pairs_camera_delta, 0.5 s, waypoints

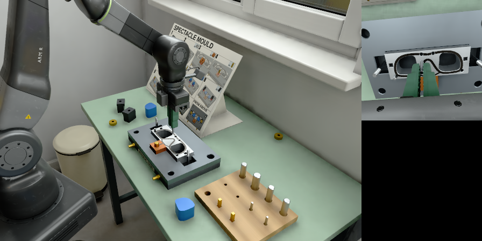R -23 7 916, 0 83 56, 52 47 -71, 5. Camera 611, 0 -83 -56

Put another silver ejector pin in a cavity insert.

position x=+1 y=+6 z=+6 rotation rx=+0.2 ry=-0.1 rz=+0.1 grip=-5
